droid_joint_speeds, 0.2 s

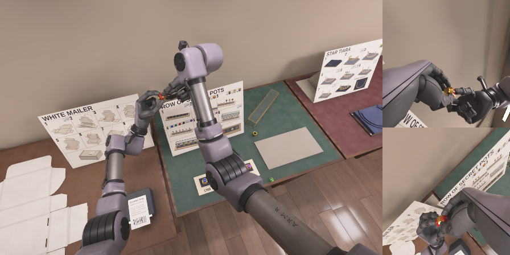R joints 50 -13 77 14 -108 93, 658 -59 379, 4 87 -49, 36 -47 -80, 11, tips 14 33 123, 22 60 125, 5 58 124, -12 43 56, -28 40 51. L joints 38 -5 43 134 -59 -39, 658 -29 365, 1 -90 43, -92 -18 -34, 17, tips 15 -31 124, 22 -64 125, 5 -64 124, -11 -41 62, -27 -38 56. Torso joints 581. Base. Head -17 60. Camera 223 -20 877, 47 -15 -87, -30 -96 0

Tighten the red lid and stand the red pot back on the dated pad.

[0.00, 0.00, 0.00, 0.00, 0.00, 0.00, 1.00, 0.000, 0.000, 0.000, 0.000, 0.000, 0.000, 0.000, 0.000, 0.000, 0.000, 0.000, 0.000, 0.000, 0.000, 0.000, 0.00, 0.00, 0.00, 0.00, 0.00, 0.00, 0.82, -0.003, 0.033, 0.007, -0.001, -0.020, 0.005, 0.000, -0.011, 0.004, 0.000, 0.000, 0.000, 0.000, 0.000, 0.000, 0.000, 0.000, 0.000, 0.00, 0.00, 0.00]
